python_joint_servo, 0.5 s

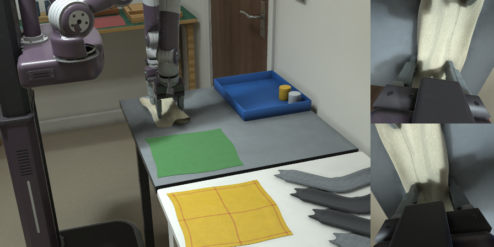R joints -19 68 -4 122 -40 -12 -31, 354 -54 19, 0 15 -99, 100 0 0, 65. L joints -16 40 46 93 -70 -9 -4, 352 74 19, 1 -15 -99, -100 -1 -1, 62. Torso joints 792. Base. Camera 21 -1671 766, 21 88 -43, 97 -25 -5
right.servo_j([-0.335, 1.185, -0.066, 2.137, -0.699, -0.217, -0.543])
right.gripper.move(0.065)
left.servo_j([-0.275, 0.704, 0.806, 1.628, -1.224, -0.149, -0.064])
left.gripper.move(0.062)
torso.move(0.792)
base.move(0.000, 0.000, 0.000)

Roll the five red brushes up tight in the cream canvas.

right.servo_j([-0.342, 1.172, -0.037, 2.136, -0.562, -0.241, -0.675])
right.gripper.move(0.062)
left.servo_j([-0.280, 0.639, 0.923, 1.565, -1.167, -0.145, -0.116])
